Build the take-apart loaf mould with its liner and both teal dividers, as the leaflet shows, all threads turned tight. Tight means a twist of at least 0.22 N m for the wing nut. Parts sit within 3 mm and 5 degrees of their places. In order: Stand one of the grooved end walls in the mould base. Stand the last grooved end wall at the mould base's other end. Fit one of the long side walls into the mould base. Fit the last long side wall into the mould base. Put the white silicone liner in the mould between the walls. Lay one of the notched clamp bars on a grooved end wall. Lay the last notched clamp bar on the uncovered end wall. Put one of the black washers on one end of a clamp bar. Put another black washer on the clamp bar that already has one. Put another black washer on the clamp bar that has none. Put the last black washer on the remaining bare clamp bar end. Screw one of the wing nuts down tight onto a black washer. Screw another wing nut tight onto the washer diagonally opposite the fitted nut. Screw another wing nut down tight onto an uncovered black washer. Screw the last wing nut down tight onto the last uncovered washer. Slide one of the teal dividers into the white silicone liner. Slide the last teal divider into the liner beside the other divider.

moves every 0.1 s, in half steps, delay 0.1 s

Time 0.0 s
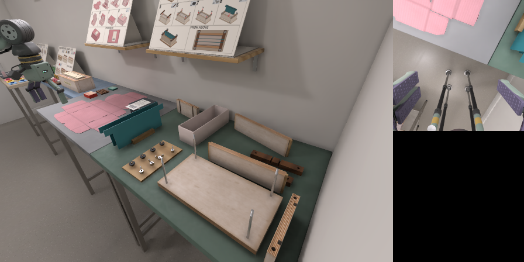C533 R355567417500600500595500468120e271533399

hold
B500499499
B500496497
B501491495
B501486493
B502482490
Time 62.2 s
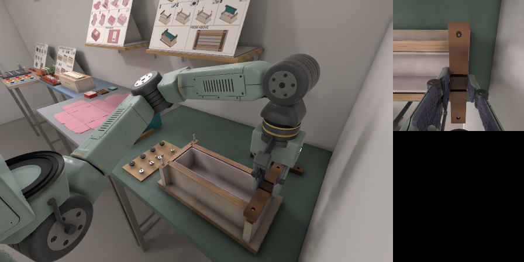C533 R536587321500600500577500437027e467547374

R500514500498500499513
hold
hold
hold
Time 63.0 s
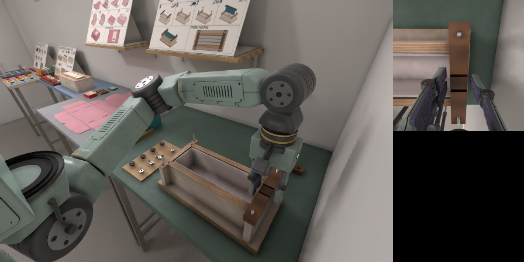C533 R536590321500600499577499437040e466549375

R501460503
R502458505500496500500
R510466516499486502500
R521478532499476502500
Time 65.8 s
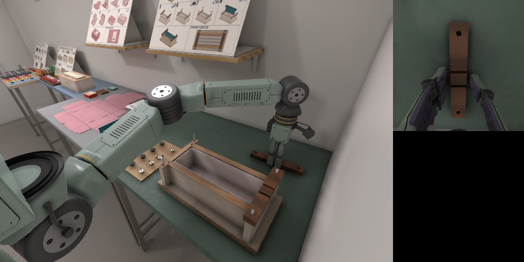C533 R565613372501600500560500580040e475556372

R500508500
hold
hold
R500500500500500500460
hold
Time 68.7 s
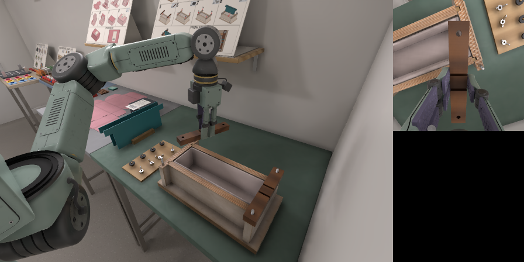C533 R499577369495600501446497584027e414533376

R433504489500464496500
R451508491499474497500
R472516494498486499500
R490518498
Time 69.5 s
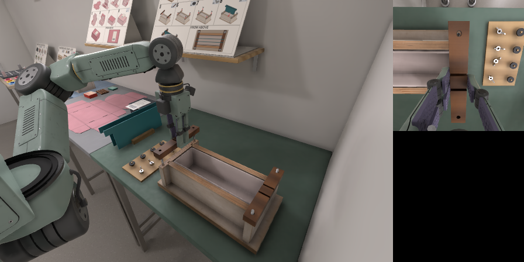C533 R482580365500600500423500563027e394538373

R503504499
R503508499501500503500
R500508500
R500508500
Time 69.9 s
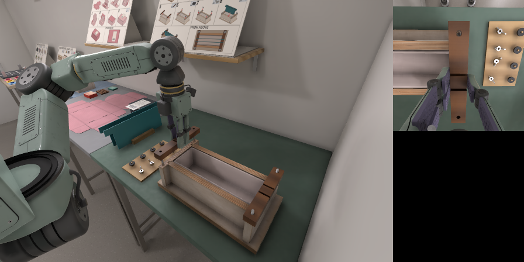C533 R482581365499600500423499563027e394538373

R500510500
R500512500
hold
R500502500
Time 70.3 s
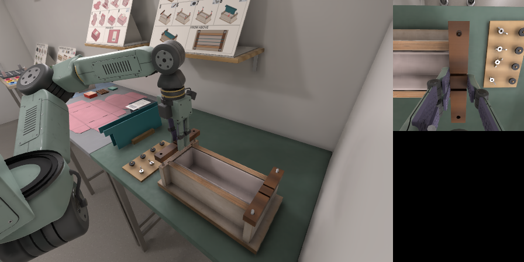C533 R482584365499600500423499563027e394538373

hold
hold
R500508500
R500516500
R500522500
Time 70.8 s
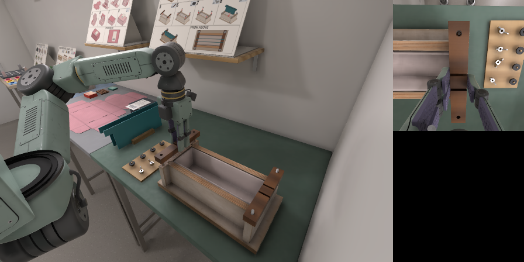C533 R482585365499600501423499563027e394539373

R500524500
R500520500
R500512500501500498513
R500506500
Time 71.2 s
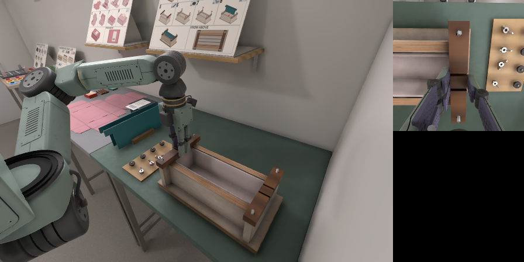C533 R482589365499600500423499563027e394541374

hold
hold
hold
hold
R500486500
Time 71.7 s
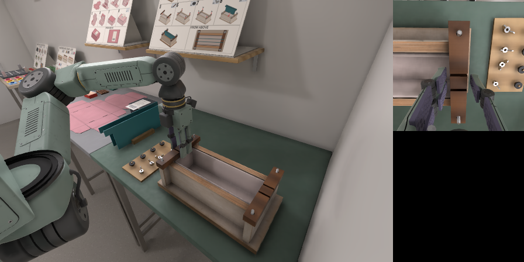C533 R482590365500600501423499563040e393541374

R502470501
R499460502
R494458504500502500493
R480466519498502499500
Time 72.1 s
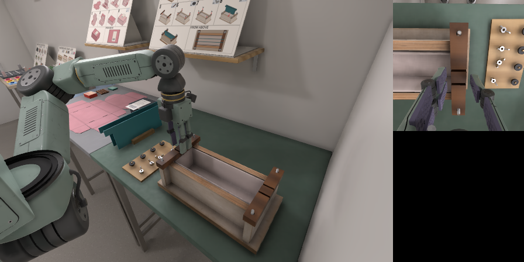C533 R482584365500600501423499563040e394539373

R464482534498504499500
R452500546498506499500
R445518552500506500500
R438542562500508500500e444542483
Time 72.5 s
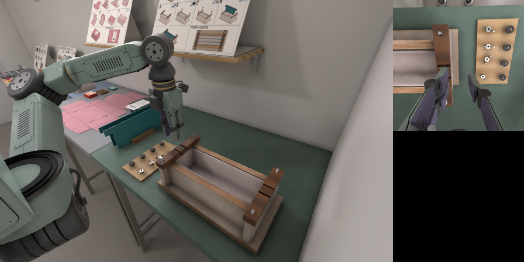C533 R475580372501600500425501566033e387541371

R433560568500510500500e438532471
R430568569501510503500e442536473
R432568565501510503500e450544479
R444560553502510501500e460516473
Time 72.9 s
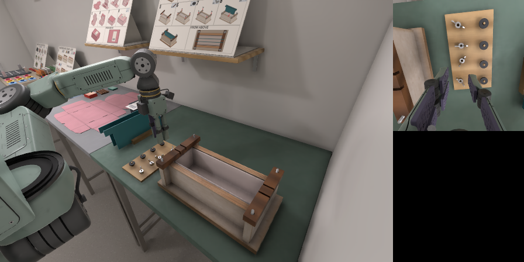C533 R460592386500600499429501571033e374550366

R456550542502508501500e470502475
R473536525e484502486
R490524511e493508497
R498512504
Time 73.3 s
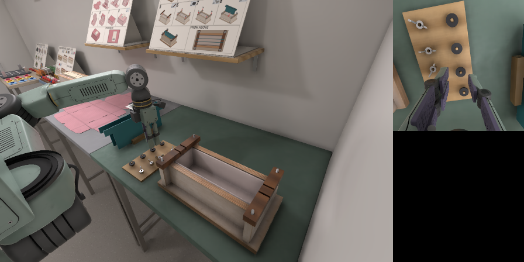C533 R450603396500600499434501575033e368554362

hold
hold
R498508499
R498516499
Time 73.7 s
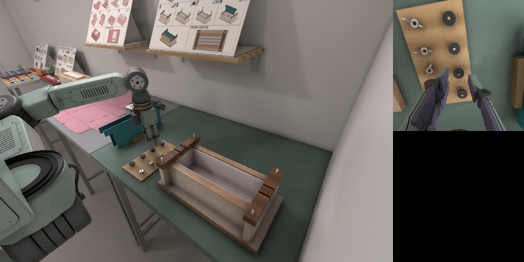C533 R450605396500600500433500575033e367554362

R500524500
R500526500
R500522500
R500514500
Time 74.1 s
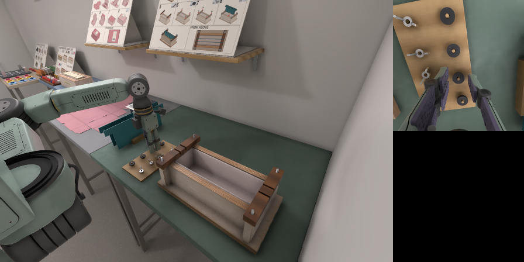C533 R450610396500600500433500575033e367557362

hold
hold
R500500500501500498467
hold
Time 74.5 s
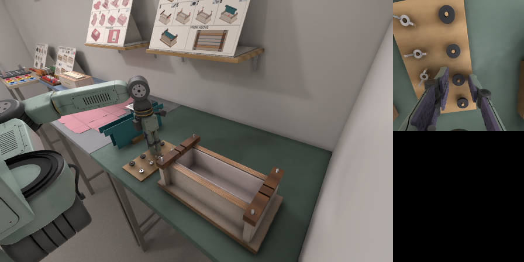C533 R450612396500600500433500575033e367558362

hold
hold
hold
hold
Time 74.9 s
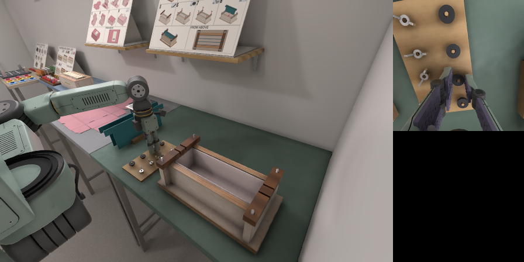C533 R450612396501600500433500575020e366558362

hold
hold
hold
hold
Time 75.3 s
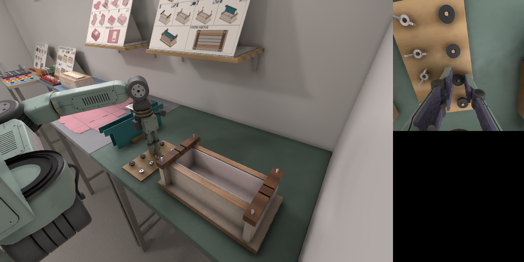C533 R450612396501600500433500575019e366558362

R500490500
R503478499
R519468493
R537462486
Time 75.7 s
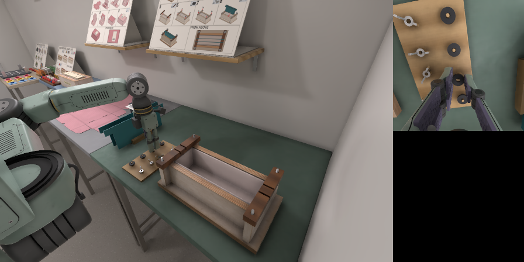C533 R450608396501600500433500575019e366557362

R556450480
R574436473
R584428471
R589426469
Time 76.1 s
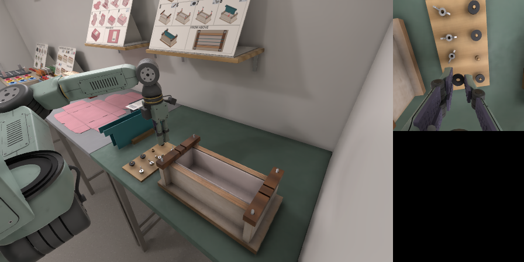C533 R464596391500600500433500575019e375549367

R588430468
R585434469
R576450469
R566470471
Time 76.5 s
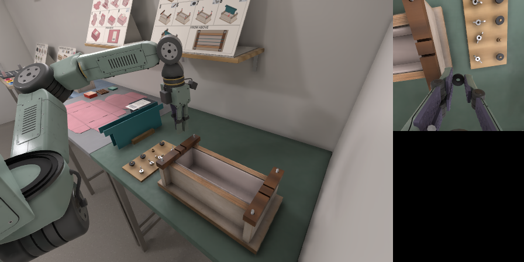C533 R483581384500600500433500575019e393538372

R550488477e551502519
R534502485500500500500e537526524
R517514492e520526518
R506516496
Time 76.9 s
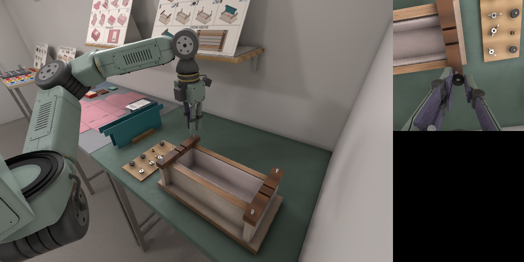C533 R493579380500600500434500575019e405537376

R501510498
R500504500
hold
hold
hold
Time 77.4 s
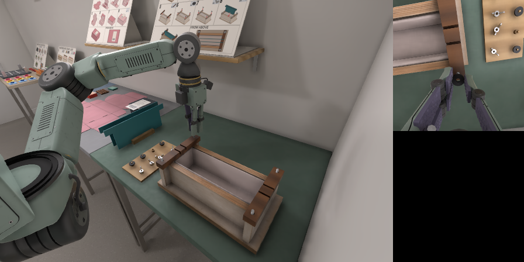C533 R494581379500600500433500575019e405539377

R500506500
R498512499
R497514501
R499512502
R500514500
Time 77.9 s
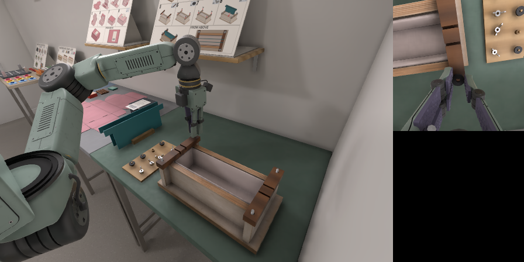C533 R493583379500600500433500575019e405540378

R500516500
R500514500
R500510500
hold
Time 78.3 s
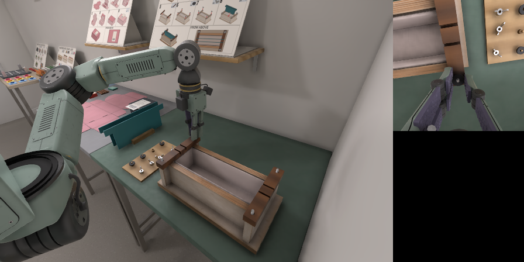C533 R493586380500600500434500575019e404541378

hold
hold
R500500500500500500511
hold
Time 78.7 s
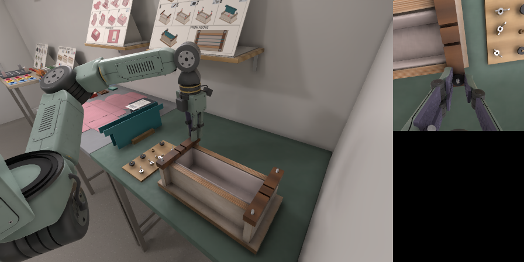C533 R493586379500600500433500575019e404541378

hold
R500500500
R500492500
R500480500
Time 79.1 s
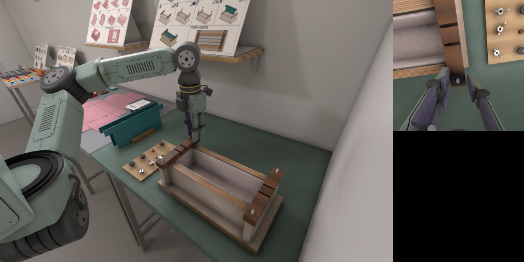C533 R493586379500600500433500575030e404541378

R496472500
R486470502
R466476506501500498503
R442486511499500497500
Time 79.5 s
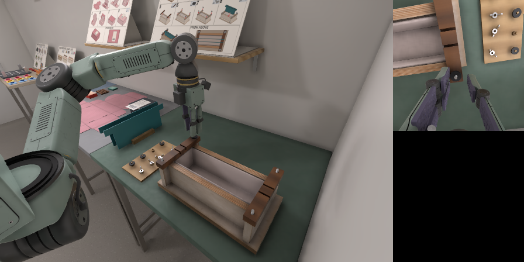C533 R491580380500600500434500575030e404539377

R423506513
R412530514
R406548513
R397558514
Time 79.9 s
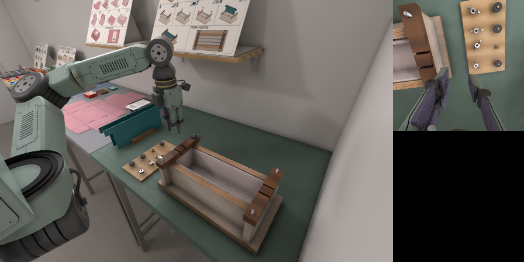C533 R476582382502600500434501575033e388543373

R395560513e406524441
R402558512501500503500e417516437
R414554511e432530446
R430548509499500502500
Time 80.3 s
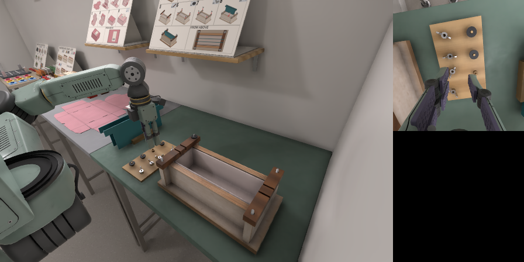C533 R451597385501600500434500575033e367551361

R453536507
R474528503
R490516502
R497508501
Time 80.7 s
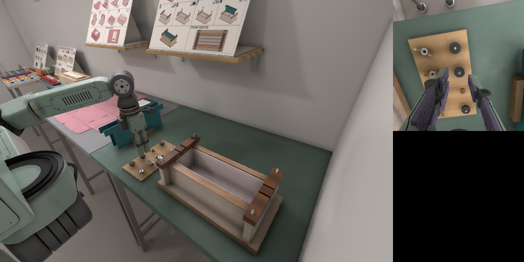C533 R442605386501600500434501575033e359558354

hold
hold
hold
R500506500501500503500
R498516499
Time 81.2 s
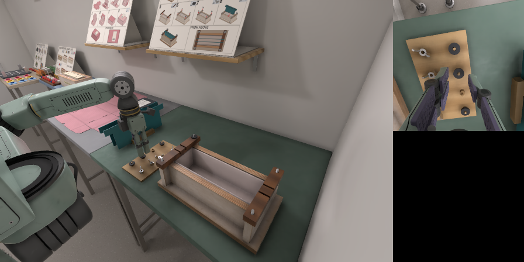C533 R442605386501600500434500575033e359558354

R500524500
R500526500
R500522500
R500514500
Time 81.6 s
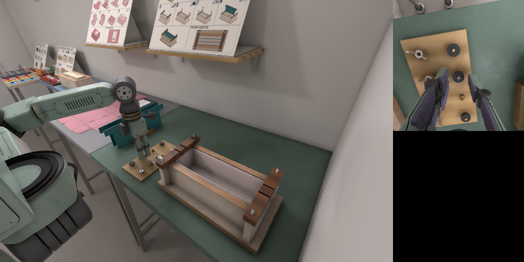C533 R442610386499600500434499575033e359560354

R500506500
hold
hold
R500500500500500500467
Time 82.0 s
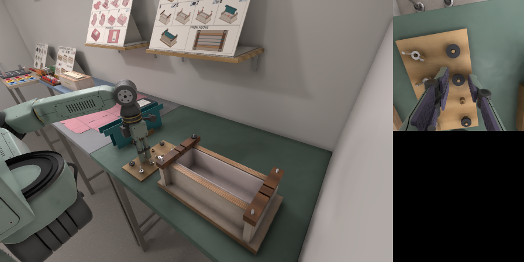C533 R442612386499600500434499575033e358561354

hold
hold
hold
hold
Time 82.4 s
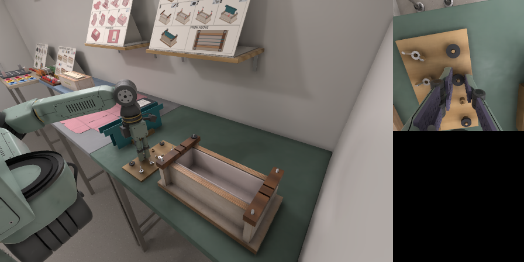C533 R442612386499600500434499575020e358561354

hold
hold
hold
hold
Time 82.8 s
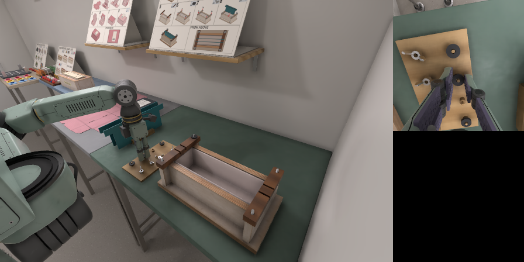C533 R442612386499600500434499575019e358561354

hold
R500490500
R502478496
R511468485
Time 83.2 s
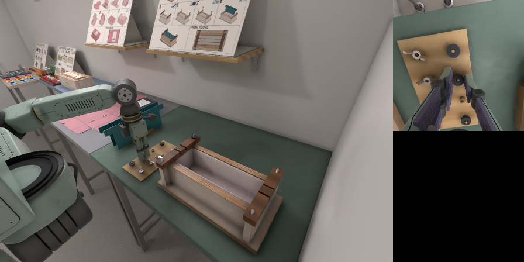C533 R442610386499600500434499575019e358560354

R522462473
R534450454
R547434438
R554428430498500499500
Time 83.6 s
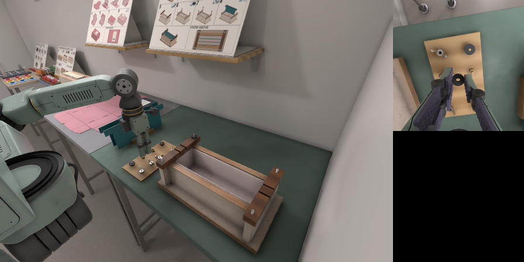C533 R448600378499600501434499575019e361554355

R555428429
R556428427
R554434430
R552448436e554472532
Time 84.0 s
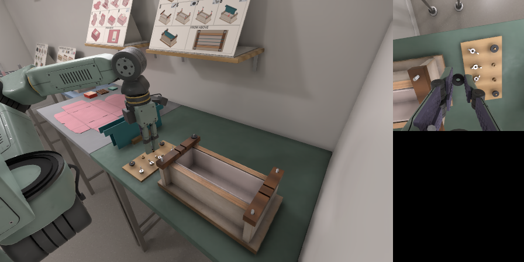C533 R460584363500600501434499575019e370541358

R546468444e553492538
R535490459e540490523
R523504473
R511512485
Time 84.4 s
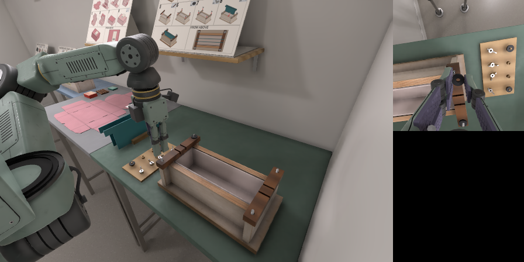C533 R469578352499600500434499575019e381536364

R504516495
hold
R500504500
hold
